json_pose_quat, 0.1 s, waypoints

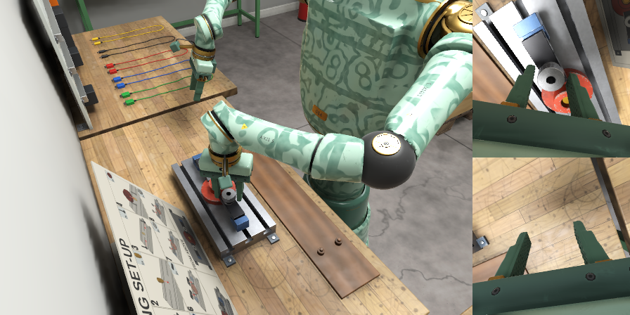R 392 -321 128, 30 -7 -95, -22 -98 0, 59. L 487 90 96, 0 0 -100, 76 -65 0, 43. Base. Camera 694 545 688, -33 -65 -69, -88 48 -3
{"right": {"position": [0.392, -0.321, 0.128], "rotation": [0.016, 0.982, -0.109, 0.152], "gripper": 0.059}, "left": {"position": [0.487, 0.090, 0.096], "rotation": [0.001, 0.909, 0.418, 0.001], "gripper": 0.043}, "base": [0.000, 0.000, 0.000]}

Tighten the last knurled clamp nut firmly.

{"right": {"position": [0.391, -0.321, 0.128], "rotation": [0.017, 0.981, -0.114, 0.153]}, "left": {"position": [0.488, 0.091, 0.095], "rotation": [0.001, 0.652, 0.758, 0.001]}}
